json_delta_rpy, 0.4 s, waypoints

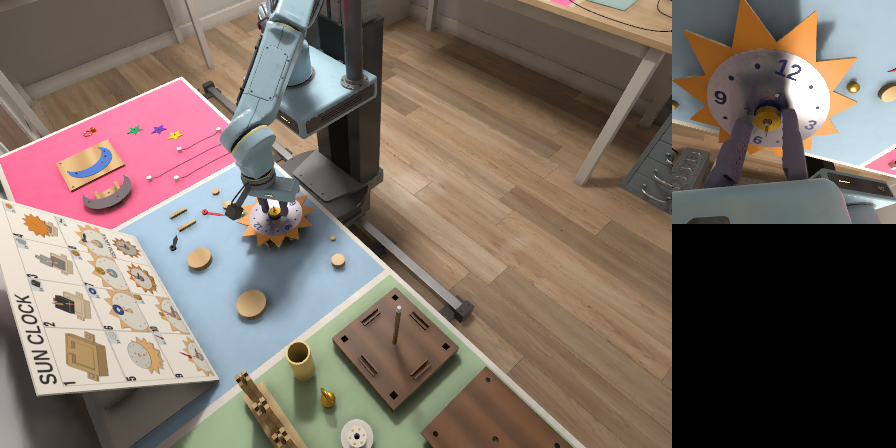R 467 480 861, 1 0 -100, 57 -82 1, 34. Base. Camera 696 1041 1525, -36 -50 -79, -76 65 -6

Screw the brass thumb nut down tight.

{"arm": {"position": {"x": 6.7, "y": 11.0, "z": 0.1}, "rotation": {"roll": -0.4, "pitch": 0.5, "yaw": 47.3}}, "base": {"forward": 0.0, "left": 0.2, "turn_left": 0.0}}
